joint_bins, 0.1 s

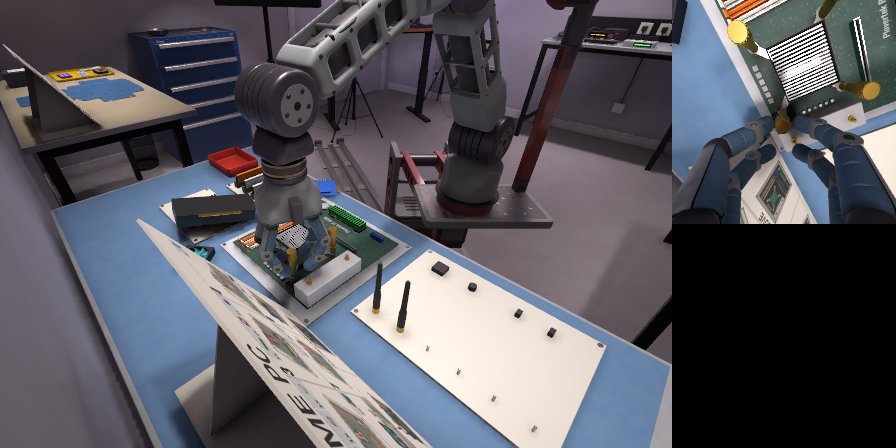R joints 45 33 82 0 65 -158, 754 -440 77, 0 0 -100, -38 93 0, 19, tips 18 -17 147, 18 18 147, -18 17 146, -18 -17 146. Torso joints 260. Base. Camera 1159 -365 439, -81 -1 -59, -1 100 -1

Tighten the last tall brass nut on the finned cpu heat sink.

128 128 128 128 128 124 39 128 128 128 128 128 128 128 128 128 128 128 128 128 128 128 128
